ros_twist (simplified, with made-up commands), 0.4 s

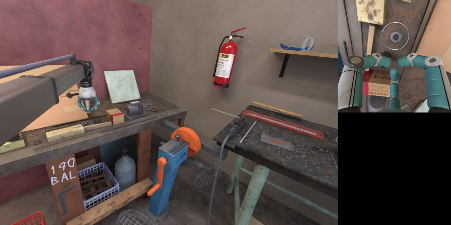R 946 420 748, 0 0 -100, 79 61 0, 15, tips 0 -16 133, 13 8 133, -13 8 133. Camera 254 -205 1154, 89 21 -40, 26 -96 9

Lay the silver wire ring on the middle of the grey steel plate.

twist: {linear: {x: 0.000, y: 0.000, z: -0.100}, angular: {x: 0.00, y: 0.00, z: 0.00}}
gripper: {position: 0.015}
thumb: {thumb_x: 0.000, thumb_y: 0.000, thumb_z: 0.000}
index: {index_x: 0.000, index_y: 0.000, index_z: 0.000}
middle: {middle_x: 0.000, middle_y: 0.000, middle_z: 0.000}
